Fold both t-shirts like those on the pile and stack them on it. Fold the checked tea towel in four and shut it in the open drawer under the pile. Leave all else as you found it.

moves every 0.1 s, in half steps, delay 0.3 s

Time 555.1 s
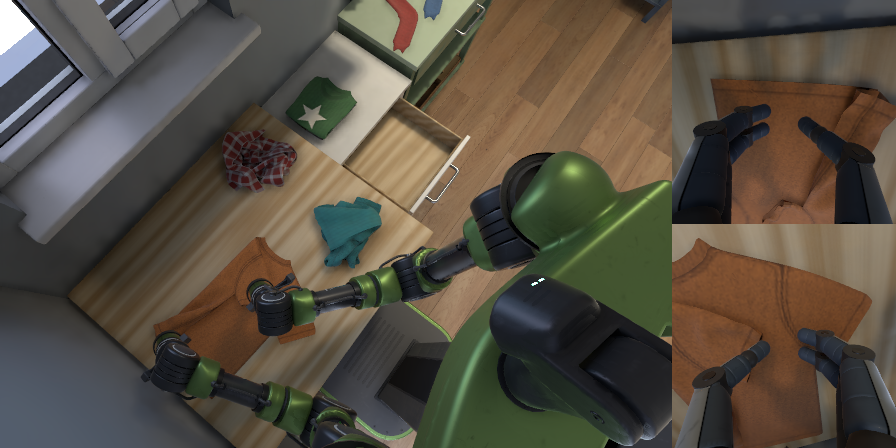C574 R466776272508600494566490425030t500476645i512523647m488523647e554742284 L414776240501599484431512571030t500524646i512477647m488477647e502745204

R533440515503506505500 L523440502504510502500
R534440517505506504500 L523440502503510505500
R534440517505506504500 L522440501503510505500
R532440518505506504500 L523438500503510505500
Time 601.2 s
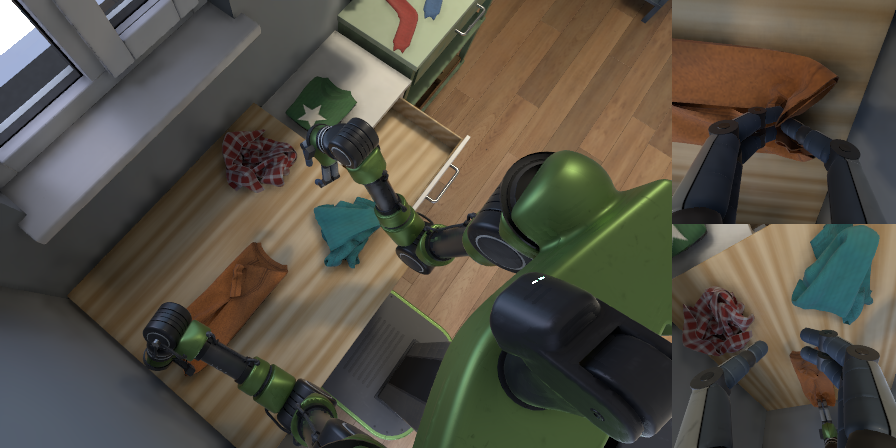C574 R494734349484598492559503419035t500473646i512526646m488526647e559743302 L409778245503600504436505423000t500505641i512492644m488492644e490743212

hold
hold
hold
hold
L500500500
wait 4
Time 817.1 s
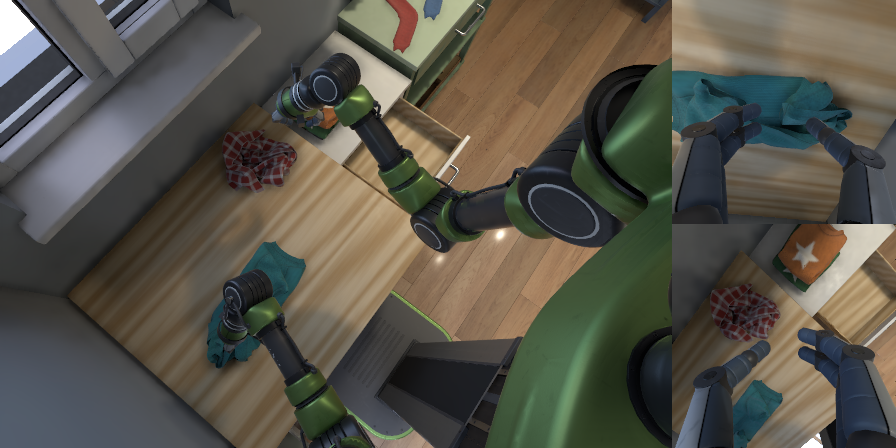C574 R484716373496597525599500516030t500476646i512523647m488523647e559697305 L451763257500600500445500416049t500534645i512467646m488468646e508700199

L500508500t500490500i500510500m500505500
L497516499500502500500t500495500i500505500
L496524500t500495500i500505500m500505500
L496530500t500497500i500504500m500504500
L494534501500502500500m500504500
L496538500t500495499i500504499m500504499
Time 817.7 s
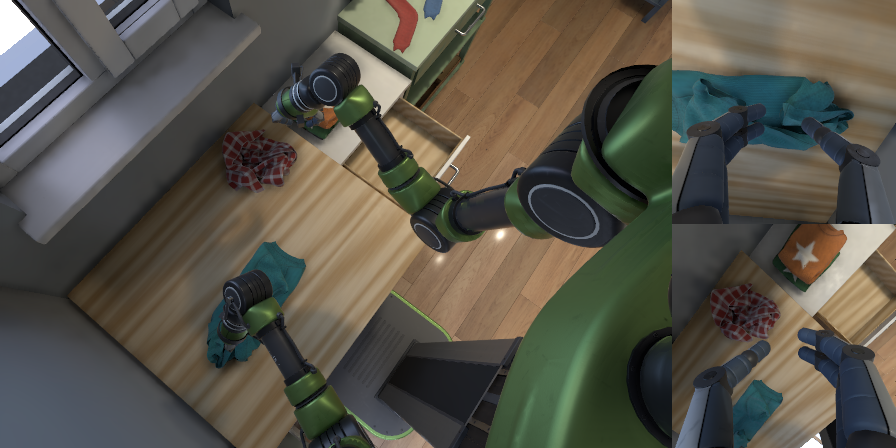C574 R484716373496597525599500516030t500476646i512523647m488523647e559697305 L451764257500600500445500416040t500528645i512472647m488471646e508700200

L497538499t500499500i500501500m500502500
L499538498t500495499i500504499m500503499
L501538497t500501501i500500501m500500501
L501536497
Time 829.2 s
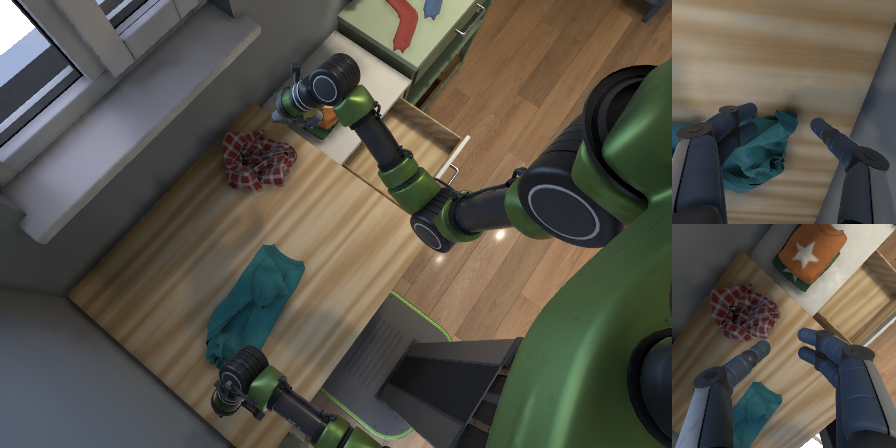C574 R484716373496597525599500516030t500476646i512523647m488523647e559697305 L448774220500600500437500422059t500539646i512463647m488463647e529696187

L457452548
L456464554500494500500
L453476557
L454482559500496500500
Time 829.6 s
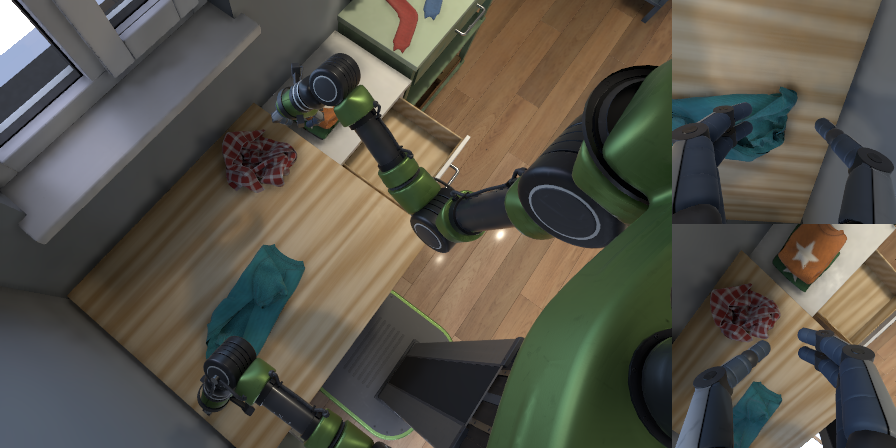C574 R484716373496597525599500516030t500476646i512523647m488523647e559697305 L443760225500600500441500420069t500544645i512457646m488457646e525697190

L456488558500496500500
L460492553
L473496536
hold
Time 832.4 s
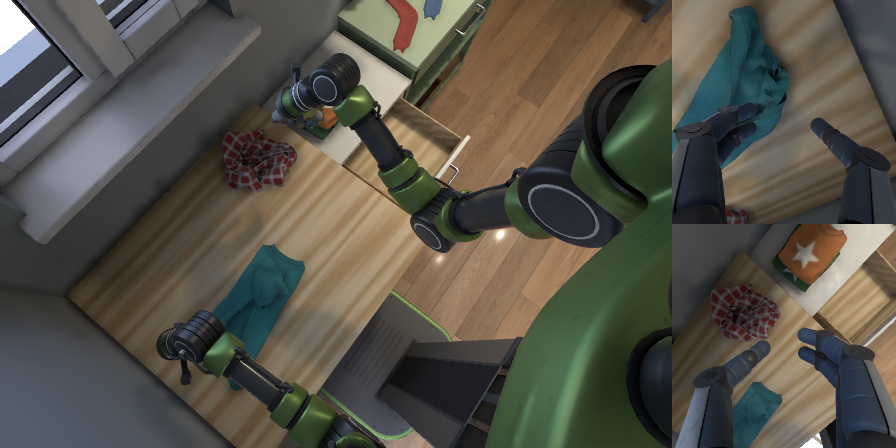C574 R484716373496597525599500516030t500476646i512523647m488523647e559697305 L422760248501600500401501487059t500539645i512462646m488462646e510700200

L493506504500530500500
L493504504502526499500
L497502502502518499500
L498500501
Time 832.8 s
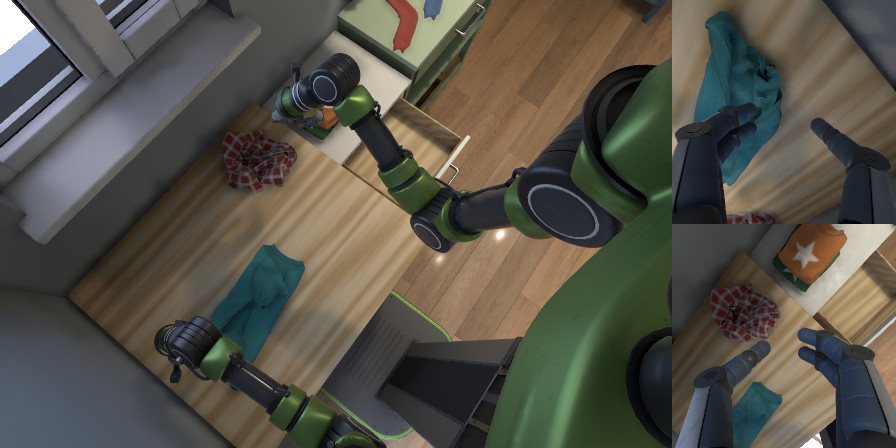C574 R484716373496597525599500516030t500476646i512523647m488523647e559697305 L420762249500600500400500509059t500539645i512462646m488462646e510700200

hold
hold
L502500499501490502500t500496500i500504500m500504500
L502504499500480500500t500488500i500512500m500512500
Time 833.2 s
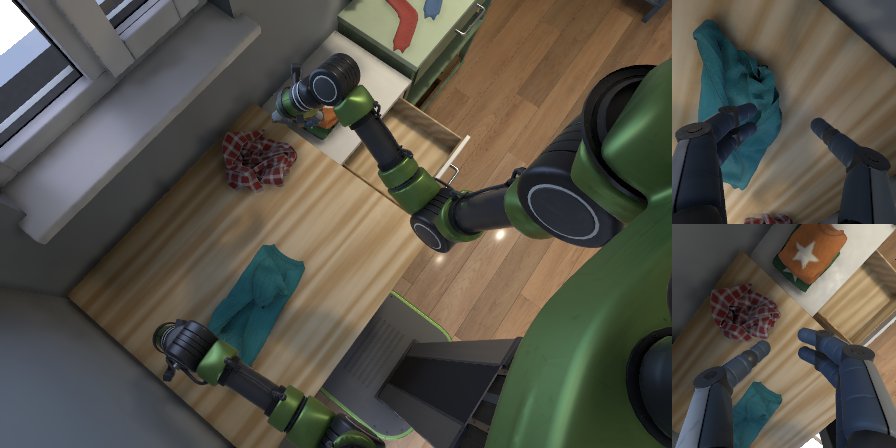C574 R484716373496597525599500516030t500476646i512523647m488523647e559697305 L419763250501600500402501521059t500539645i512462646m488462646e510700200

L502508499500472500500
L501512497498468501500t500488500i500512500m500512500
L501516497498464501500t500499500i500501500m500501500
L502520499500460500500t500493498i500506499m500506499
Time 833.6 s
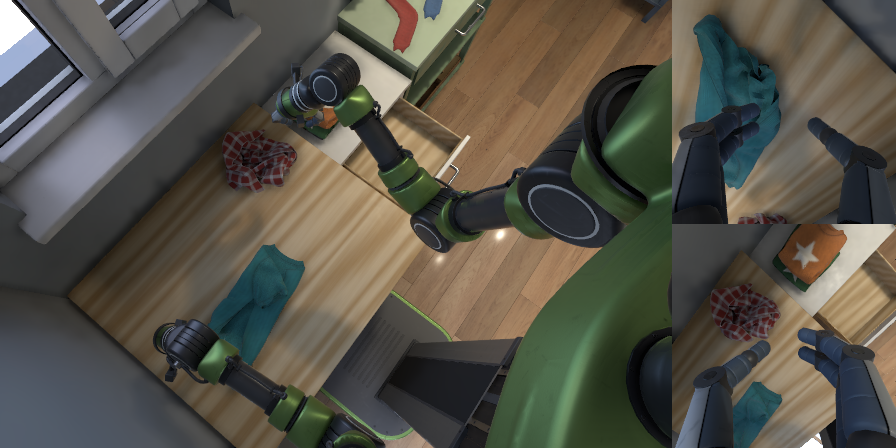C574 R484716373496597525599500516030t500476646i512523647m488523647e559697305 L419763250500600500401500514048t500533645i512468647m488468647e510700200

L502524499501458502500t500497500i500503500m500503500
L503528498500458500500t500496500i500505500m500505500
L503532498500458500500t500498501i500504500m500504500
L503534498500458500500t500492497i500507498m500507498
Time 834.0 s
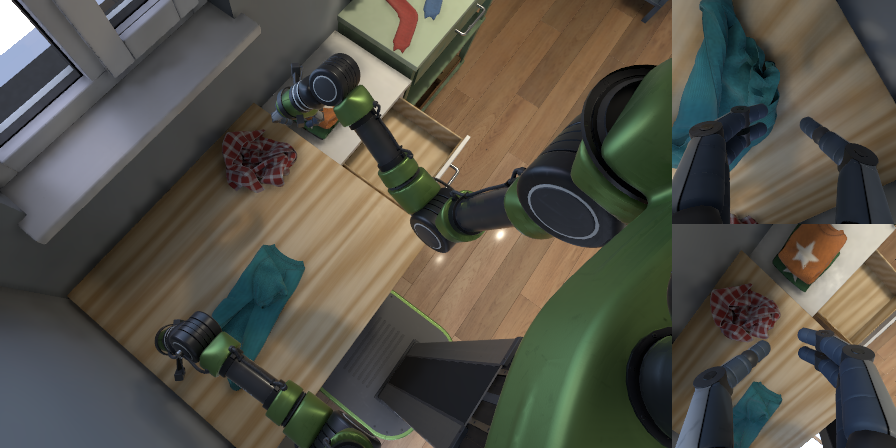C574 R484716373496597525599500516030t500476646i512523647m488523647e559697305 L419766250500600500400500492033t500525645i512475646m488475646e508700202

L505538497498460501500t500499500i500502500m500502500
L505538497498464501500t500493498i500505499m500505499
L505540497500470500500t500504502i500498501m500498501
L506542499500478500500t500502502
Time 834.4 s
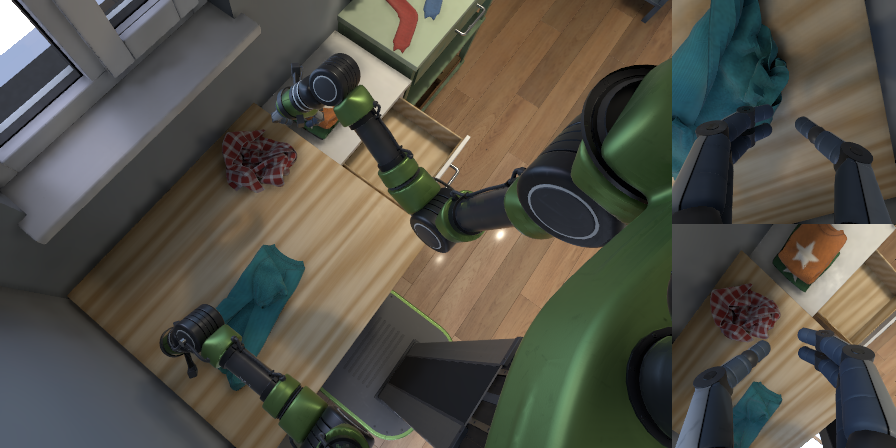C574 R484716373496597525599500516030t500476646i512523647m488523647e559697305 L420772249500600500406500467021t500519644i512481646m488481646e505700204

L507542500500484500500t500504502
L507538500500486500500
L506526499
hold
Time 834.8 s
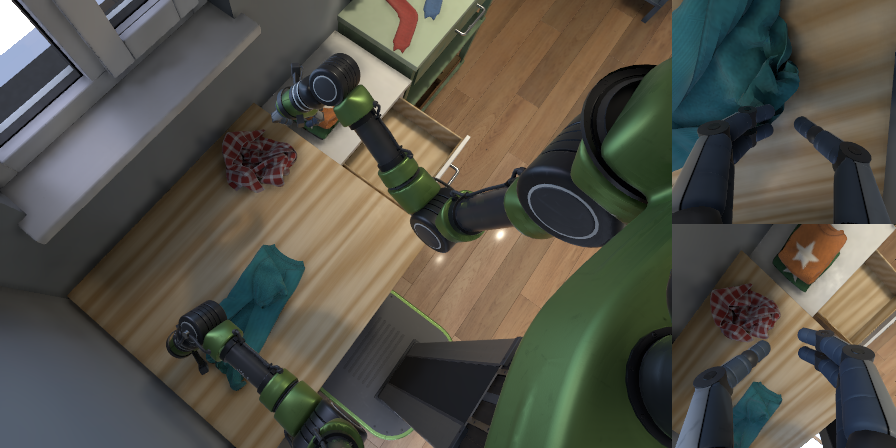C574 R484716373496597525599500516030t500476646i512523647m488523647e559697305 L420780249500600500413500451022t500521645i512481646m488481646e502700206

hold
hold
hold
Li500499501
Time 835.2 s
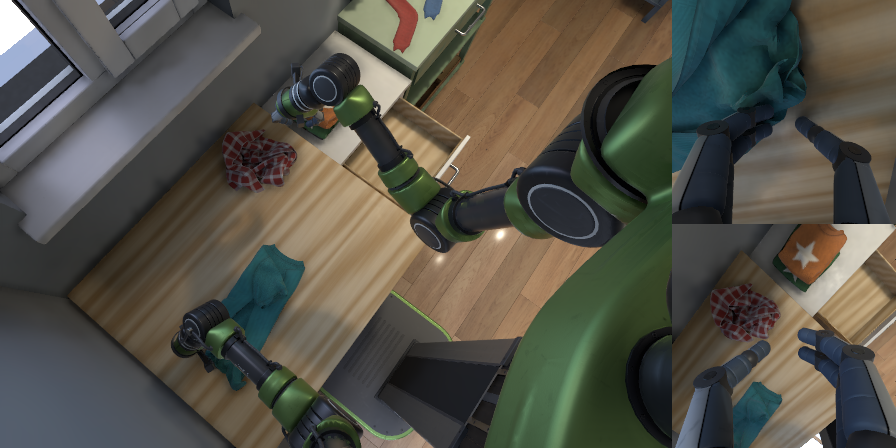C574 R484716373496597525599500516030t500476646i512523647m488523647e559697305 L421784249500600500415500447024t500521646i512481646m488480646e500699208

L502502499m500499501
R502498499
L502502499i500498501
L502502499
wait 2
L502504499
Li500497501
Lt500498500i500499501m500501500
L503502501t500495498i500503499m500504499
L506502501t500496500i500503500m500504500
L506502501t500495498i500503499m500504499
L508502502t500490496i500507498m500508497
Lt500496500i500503501m500504500
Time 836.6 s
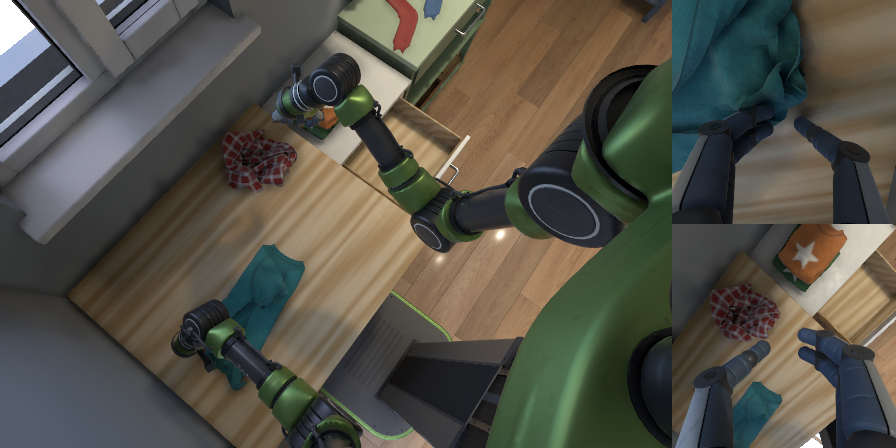C574 R484716373496597525599500516030t500476646i512523647m488523647e559697305 L421784249500600500415500447019t500519645i512482646m488482646e500699208

L508500502m500503501
L507500503t500501503i500501502m500501502
L509500504t500498501i500502501m500503501
L509502504t500496500i500503501m500504500
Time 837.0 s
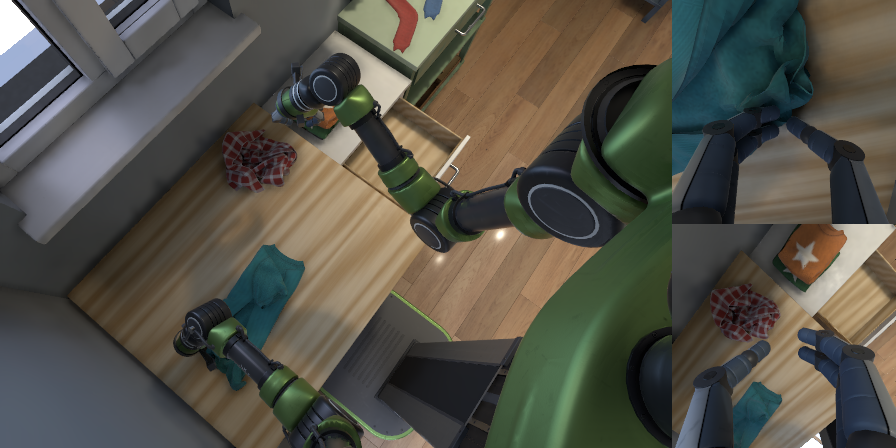C574 R484716373496597525599500516030t500476646i512523647m488523647e559697305 L422785250500600500415500447007t500512643i512487645m488488645e500699208

Lt500495500i500503501m500504500
L506502501t500496500i500503501m500504500
Lt500496500i500503501m500504500
Lt500495500i500503501m500504500
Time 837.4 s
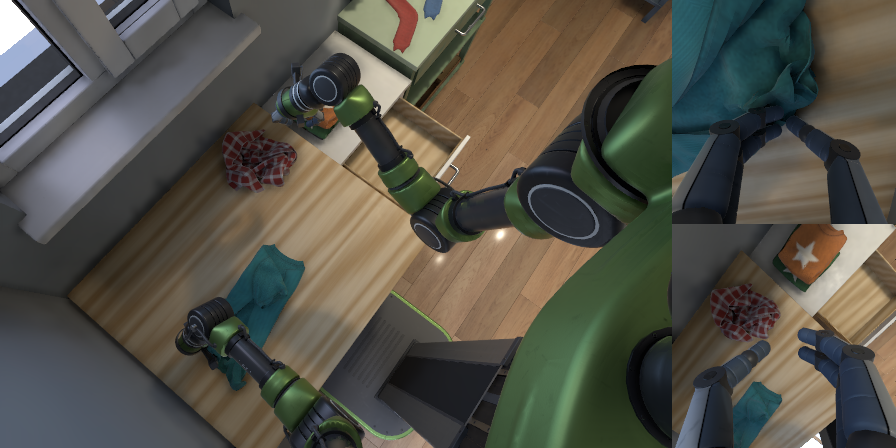C574 R484716373496597525599500516030t500476646i512523647m488523647e559697305 L423784251500600500415500447003t500511645i512491645m488491646e501700207

L502504499t500495500i500503501m500504500
Lt500495500i500504500m500504500
Lt500498499i500501500m500501500
Lt500487493i500509496m500509495
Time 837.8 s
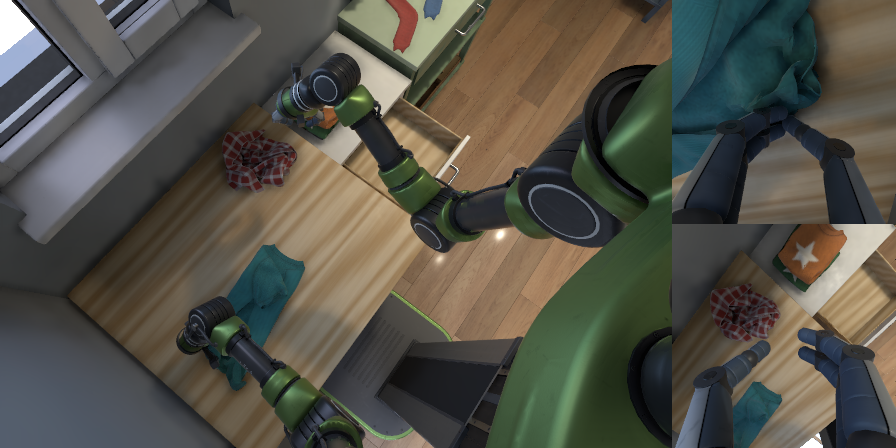C574 R484716373496597525599500516030t500476646i512523647m488523647e559697305 L424784251500600500415500447000t500507646i512495646m488495646e501700207

Lt500478487i500516492m500517491
Lt500474483i500520489m500521488
hold
Lt500477485m500519490
Lt500478486
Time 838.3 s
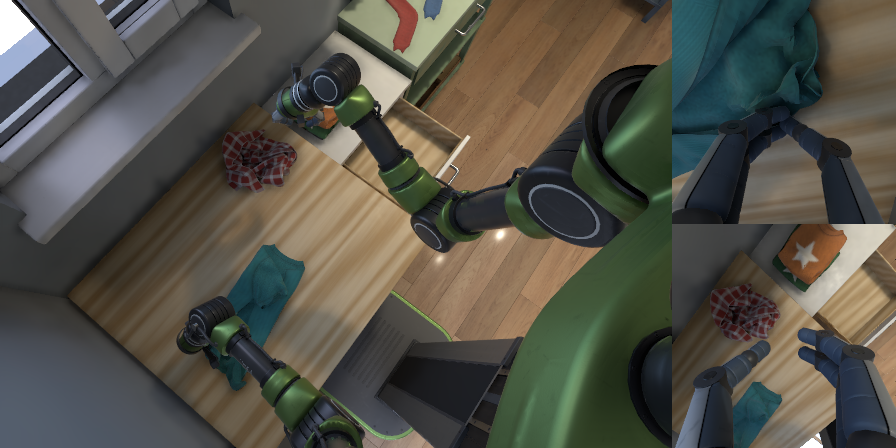C574 R484716373496597525599500516030t500476646i512523647m488523647e559697305 L424785251500600500415500447000t500503645i512498646m488498646e501700207

L501494497
L498482497
L492470495
L487460494
L481458496
L472460496500502500500
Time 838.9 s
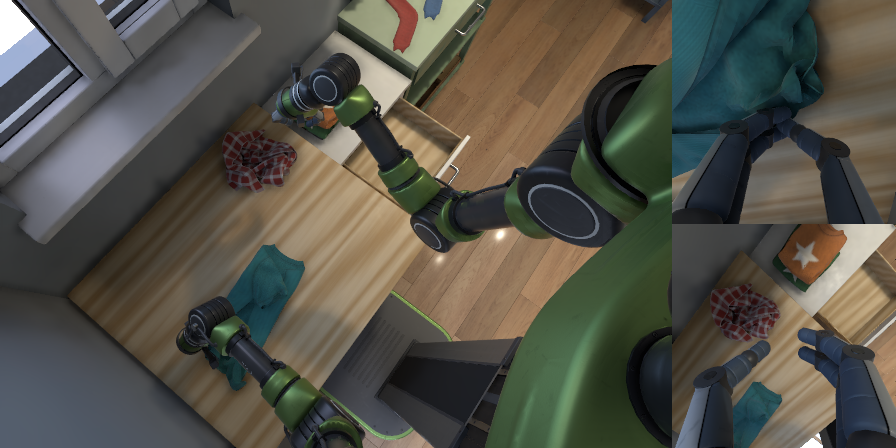C574 R484716373496597525599500516030t500476646i512523647m488523647e559697305 L424784251500600500415500447000t500501643i512499645m488500645e501700207

L465466501
L461472501
L466480502t500498499i500502499m500501499
hold
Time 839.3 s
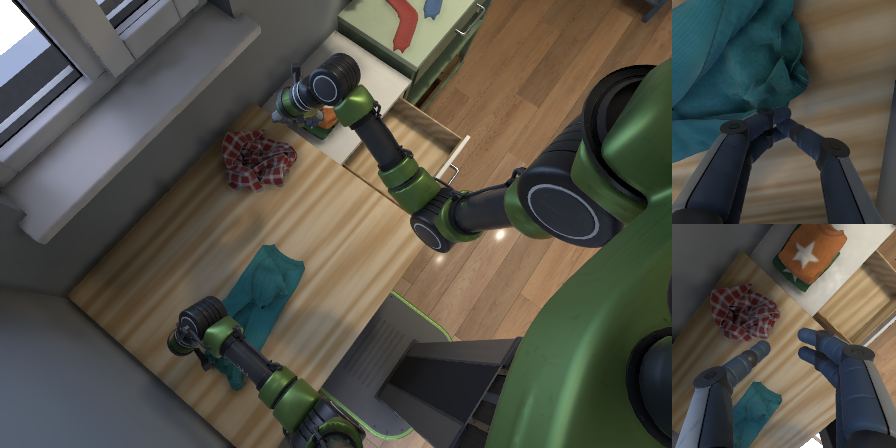C574 R484716373496597525599500516030t500476646i512523647m488523647e559697305 L420777250500600500415500447000t500500643i512499645m488500645e501700207

Lt500498499
L499498498t500495497i500504498m500504498
Lt500497498i500503499m500502499
Lt500501500i500500501m500499500
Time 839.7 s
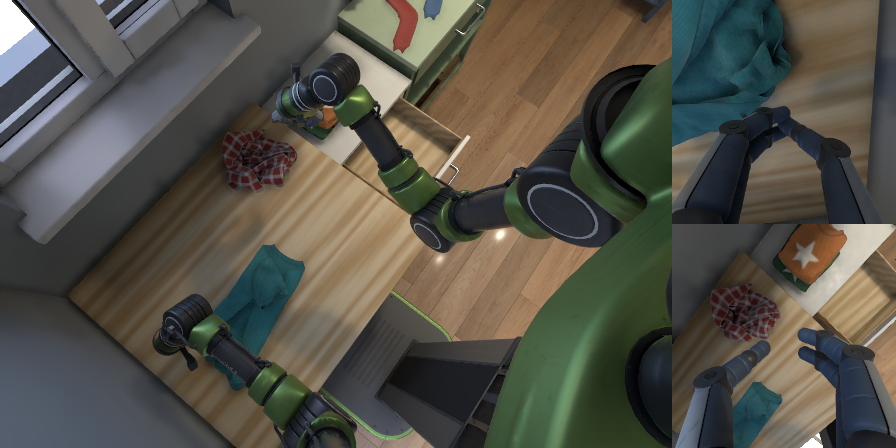C574 R484716373496597525599500516030t500476646i512523647m488523647e559697305 L414773251500600500415500448000t500502644i512497646m488498646e497699209

Lt500502500i500499500
Lt500501500m500499500
hold
L503498501
L507492503501510502500t500505501i500495501m500495501
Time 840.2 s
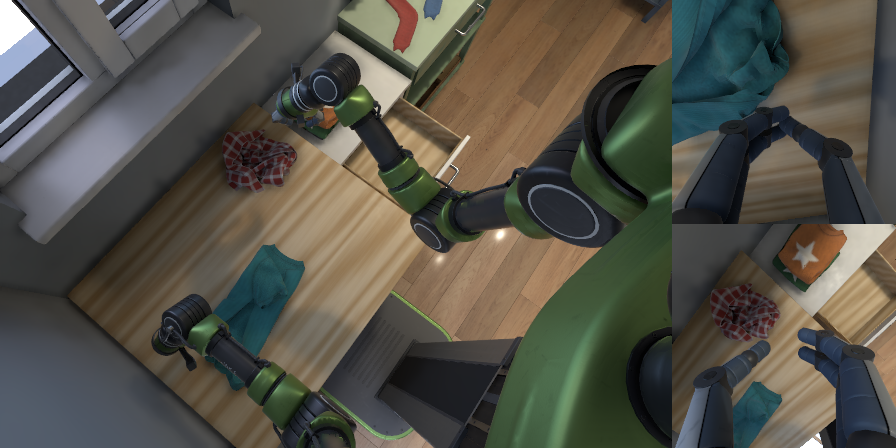C574 R484716373496597525599500516030t500476646i512523647m488523647e559697305 L414773251500600500415500448000t500504644i512497646m488497646e497699209

L511486507501520502500t500513501i500487501m500486501
L515482509500528500500t500519501i500483501m500483501
L519482512500534500500i500485500m500484500
L521482515500538500500m500490500
L521484518500540500500m500495500
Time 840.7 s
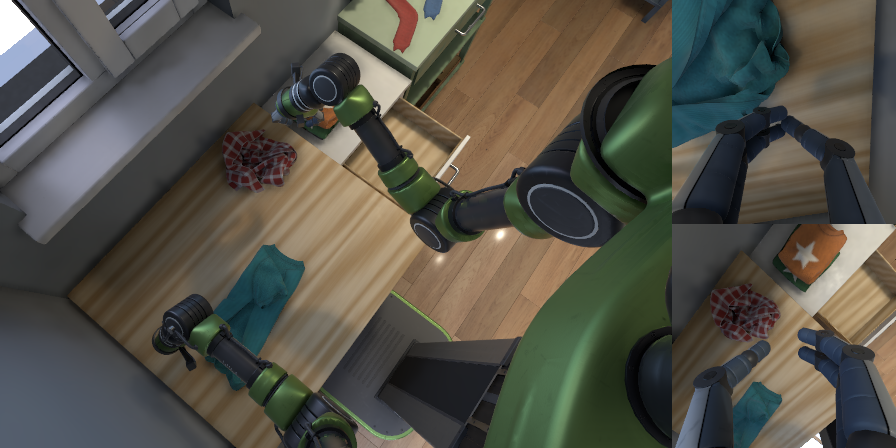C574 R484716373496597525599500516030t500476646i512523647m488523647e559697305 L415772251499600500412500452000t500508645i512493646m488493646e498699209

L522486519500542500500
L522490519500544500500
L523492521501546502500m500501500
L523494521501546502500t500499500i500501500
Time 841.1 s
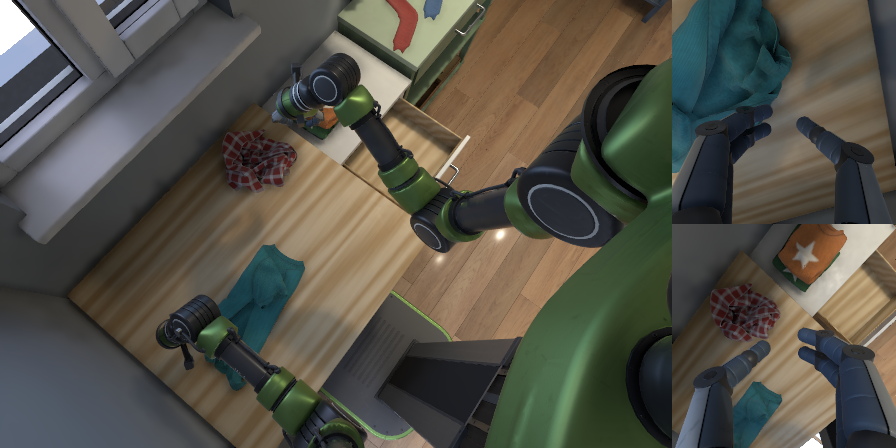C574 R484716373496597525599500516030t500476646i512523647m488523647e559697305 L418769254500600500404500472027t500523645i512479646m488478647e502700206

L520494525501544502500
L519498523502542499500
L518502524502538499500
L517506523500534500500
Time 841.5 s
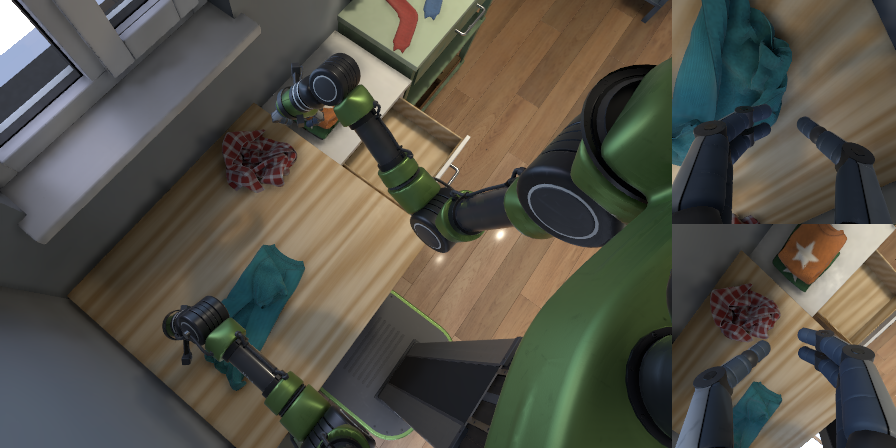C574 R484716373496597525599500516030t500476646i512523647m488523647e559697305 L421768257499600500400499495028t500523645i512478646m488478647e506700203

L515514521500528500500
L515520517500522500500
L509518511
hold
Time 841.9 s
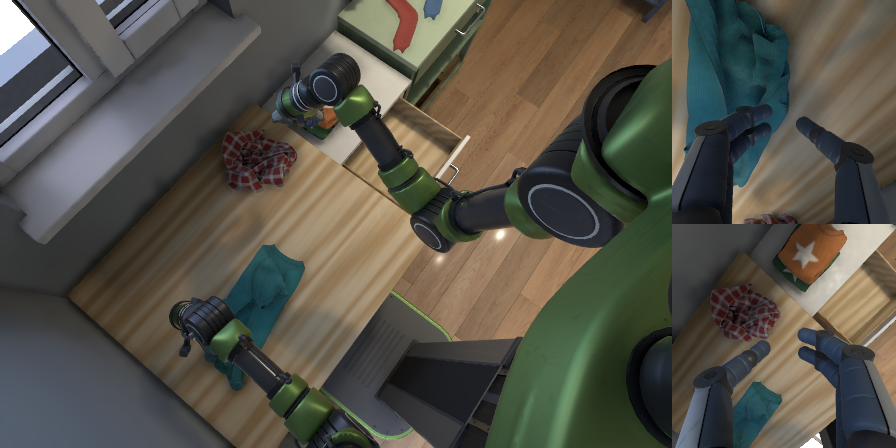C574 R484716373496597525599500516030t500476646i512523647m488523647e559697305 L425768262499600500403499523026t500522645i512479646m488479647e507700202

hold
L502498499
hold
hold
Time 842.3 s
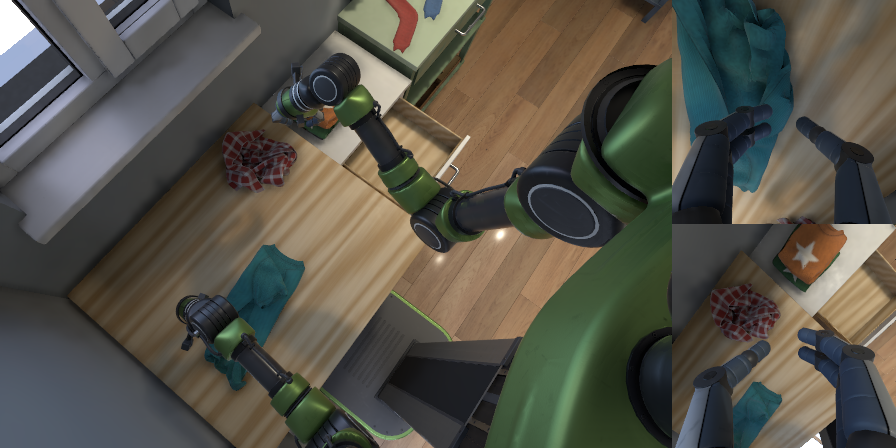C574 R484716373496597525599500516030t500476646i512523647m488523647e559697305 L427771265499600500405500532026t500522645i512479646m488479647e507700202

hold
L501512497499502498500
L502526496500502496500
L502540496499500494500
L502544496499500494500
L500544496499500494500
L501540494
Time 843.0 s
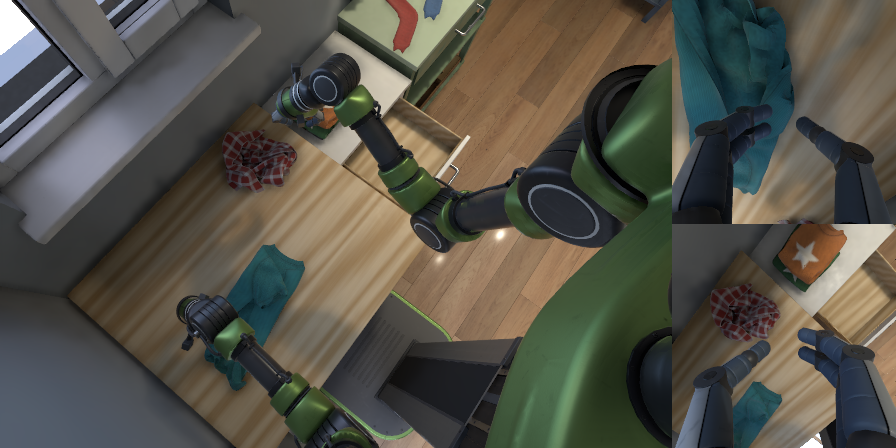C574 R484716373496597525599500516030t500476646i512523647m488523647e559697305 L427773265501600500406501533026t500522645i512479646m488479647e507700202

L501526497499500498500
L503512498499500498500
hold
hold
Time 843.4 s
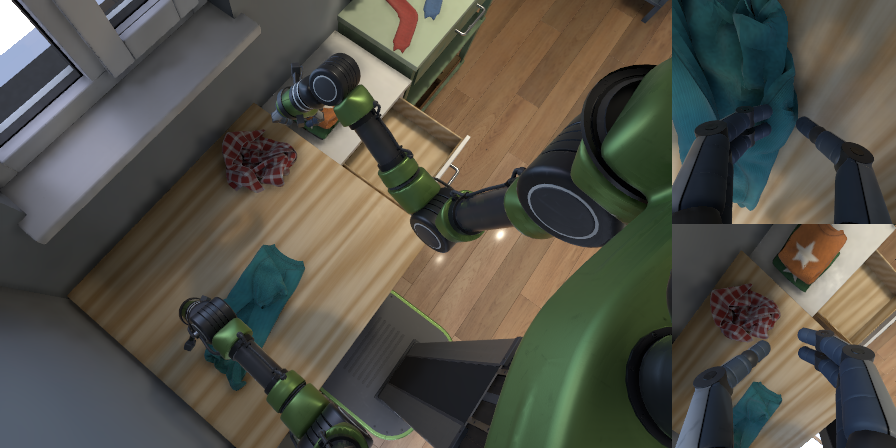C574 R484716373496597525599500516030t500476646i512523647m488523647e559697305 L427781264504600499406504533026t500522645i512479646m488479647e504700205

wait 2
L502502499
L502504499
L502506499
L502506499
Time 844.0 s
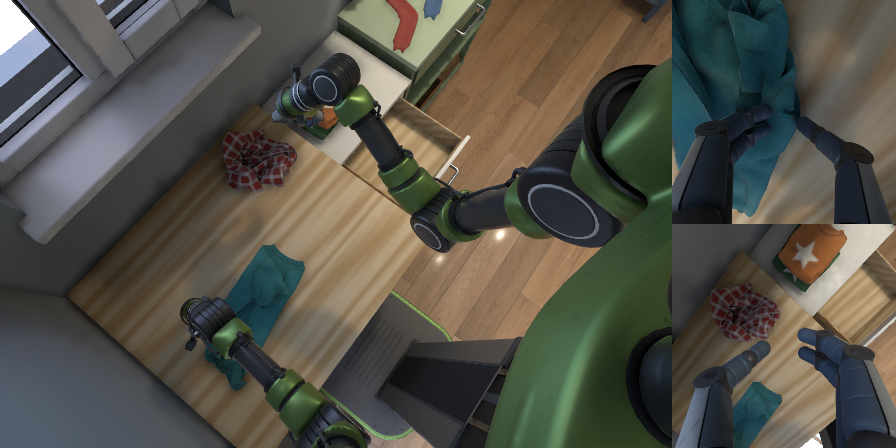C574 R484716373496597525599500516030t500476646i512523647m488523647e559697305 L427782264505600498406505533026t500522645i512479646m488479647e503700205

L501506497
L501506497
L501506497
L502506499
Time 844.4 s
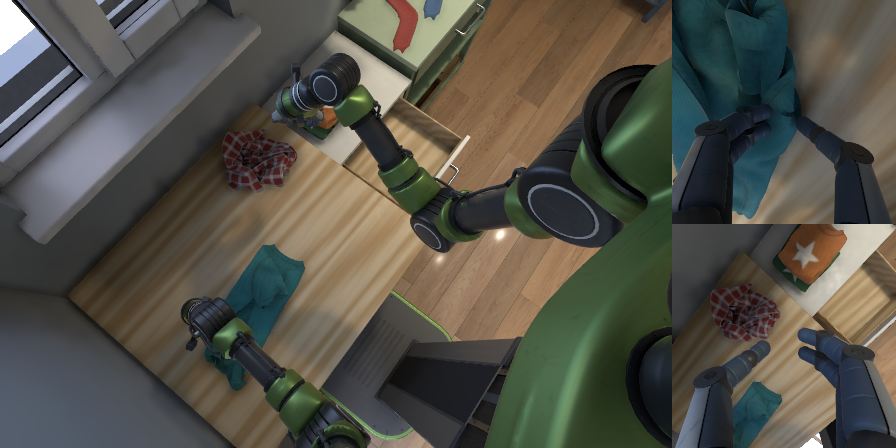C574 R484716373496597525599500516030t500476646i512523647m488523647e559697305 L427783264505600498406505533026t500522645i512479646m488479647e503700205

L502506499
Li500500501
hold
hold
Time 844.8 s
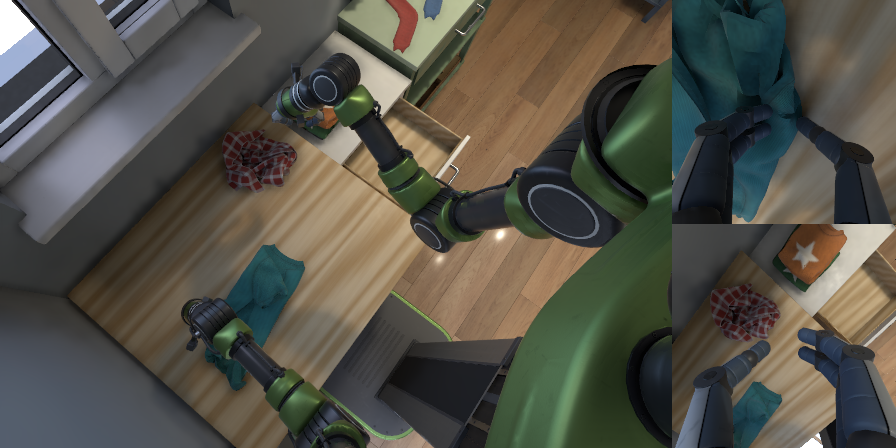C574 R484716373496597525599500516030t500476646i512523647m488523647e559697305 L427785264505600498406505533026t500522645i512479646m488479647e503700206

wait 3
Lt500498500i500502500m500502500
L503504498t500493498i500506499m500506499
Lt500485494i500512496m500512496
L505504497t500478490i500518493m500518493
Lt500479490i500518493m500518493
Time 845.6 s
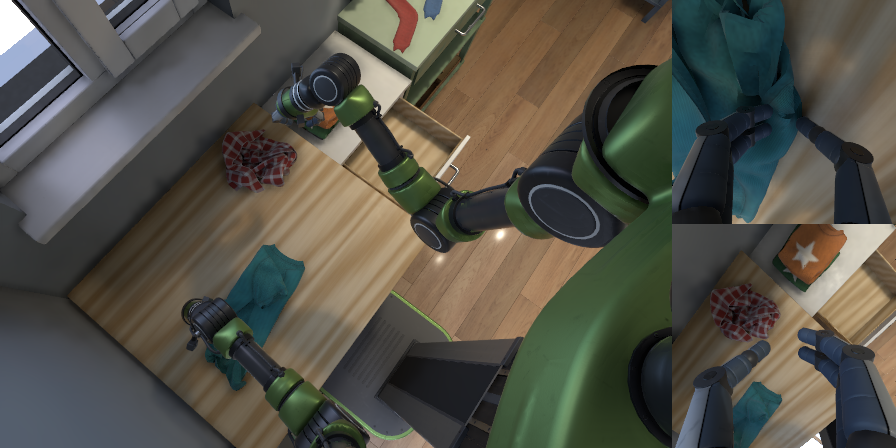C574 R484716373496597525599500516030t500476646i512523647m488523647e559697305 L427785264505600498406506533024t500521645i512480646m488480646e503700206

L503502498t500486493
L503500498t500489496i500511497m500511497
L505502497i500511496m500511496
L505502497t500488495i500512496
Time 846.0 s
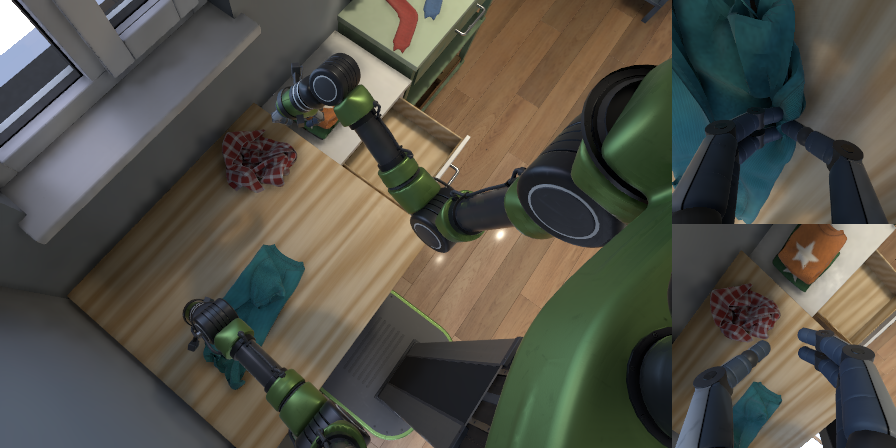C574 R484716373496597525599500516030t500476646i512523647m488523647e559697305 L428785264505600498406506533000t500506639i512492642m488492642e503700205

L508504497t500487494i500513495m500512495
hold
L507504496m500513495
L507506496t500486493
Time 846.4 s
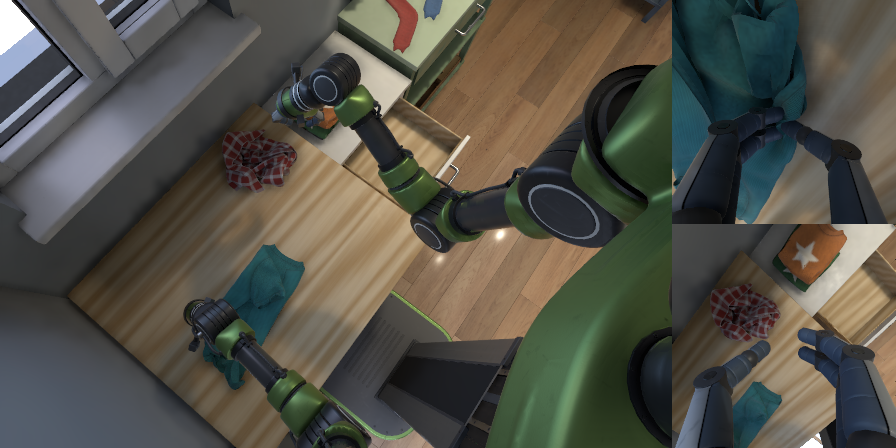C574 R484716373496597525599500516030t500476646i512523647m488523647e559697305 L428785263505600498406505533000t500506640i512493643m488493643e503700205

Li500513494
Lt500485493
hold
Lm500513494
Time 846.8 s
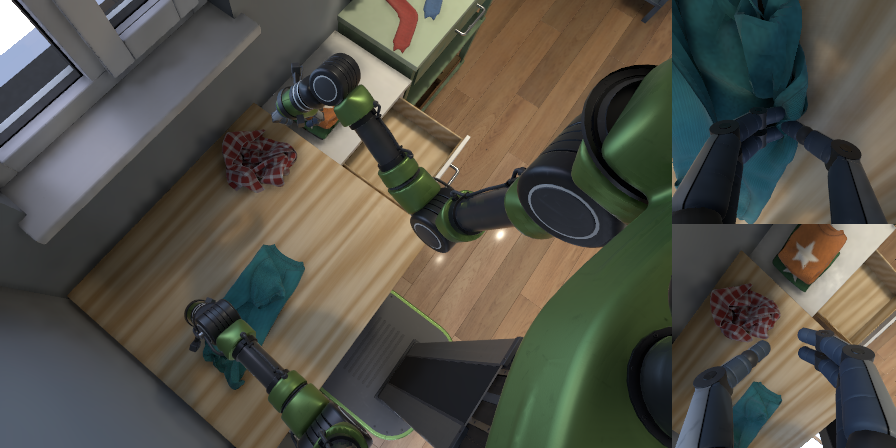C574 R484716373496597525599500516030t500476646i512523647m488523647e559697305 L429785263505600498406505533000t500506640i512493644m488494644e504700205

Lt500485492i500514494
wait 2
L503486498496500505500
L506474499492500510500
L507460503489500516500
L508452505486500518500
L508448505479500520500
L509448506473498521500
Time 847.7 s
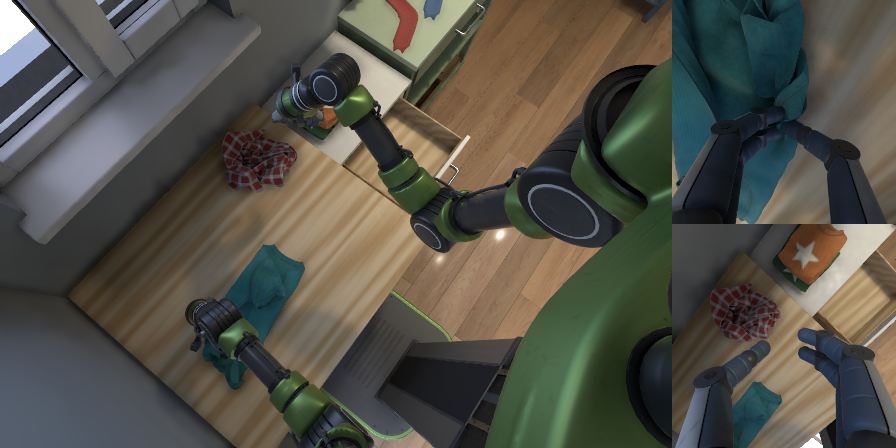C574 R484716373496597525599500516030t500476646i512523647m488523647e559697305 L429784263502600496406503533000t500506641i512493644m488494644e505700204

L508452509472496522500
L508456509471496521500
L510464508474496519500
L510470505477498517500
